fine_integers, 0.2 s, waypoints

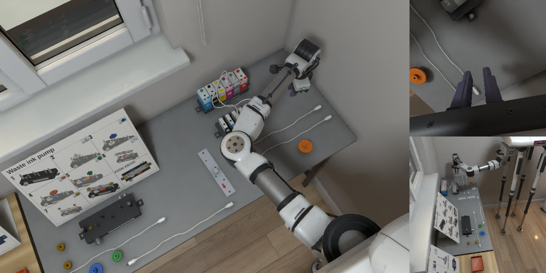R 743 -257 130, 1 3 -100, 94 -33 0, 19. Base. Camera 309 246 1245, 37 -12 -92, -49 -87 -8
74270,-25742,12977,-25474,-18055,-481,1857,0,0,0

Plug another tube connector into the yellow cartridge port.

68900,-28273,10786,-25783,-20307,3453,1857,8,-39,0
